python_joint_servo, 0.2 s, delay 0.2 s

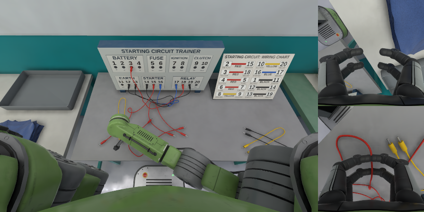R joints -60 -19 75 37 33 -114 40, 304 151 857, 6 -4 -100, 54 84 0, 0, tips 18 -4 129, 18 5 130, -18 5 131, -18 -5 130. L joints 71 2 70 37 130 141 -61, 252 643 976, 6 -4 -100, 45 89 -1, 33, tips 19 25 131, 18 -24 131, -18 -24 131, -18 24 131. Torso joints 764. Base. Head 0 60. Camera 98 3 1594, 50 0 -87, 0 -100 0
right.servo_j([-1.044, -0.329, 1.314, 0.638, 0.583, -1.988, 0.698])
right.gripper.move(0.000)
right.move_thumb(0.018, -0.004, 0.129)
right.move_index(0.018, 0.005, 0.130)
right.move_middle(-0.018, 0.005, 0.131)
right.move_ring(-0.018, -0.005, 0.130)
left.servo_j([1.243, 0.043, 1.214, 0.640, 2.265, 2.462, -1.069])
left.gripper.move(0.033)
left.move_thumb(0.019, 0.025, 0.131)
left.move_index(0.018, -0.024, 0.131)
left.move_middle(-0.018, -0.024, 0.131)
left.move_ring(-0.018, 0.024, 0.131)
torso.move(0.764)
base.move(0.000, 0.000, 0.000)
head.move(0.001, 1.047)

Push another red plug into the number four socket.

right.servo_j([-1.061, -0.343, 1.314, 0.642, 0.582, -1.979, 0.707])
right.move_thumb(0.018, 0.012, 0.116)
right.move_index(0.018, -0.021, 0.108)
right.move_middle(-0.018, -0.022, 0.107)
right.move_ring(-0.018, 0.022, 0.107)
left.servo_j([1.243, 0.042, 1.215, 0.640, 2.265, 2.462, -1.070])
